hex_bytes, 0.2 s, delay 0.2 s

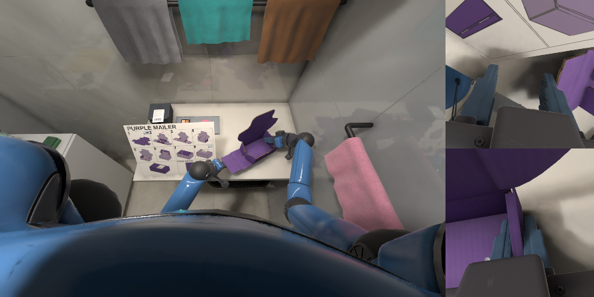R 252 775 477, -50 72 48, 81 20 54, 13. L -15 746 289, 30 88 38, 73 -46 50, 49. Base. Camera 801, 0 88 47, 100 0 0

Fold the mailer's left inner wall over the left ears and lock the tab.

8027F08027637F6770F5C81F99380471C9B779B785800800800
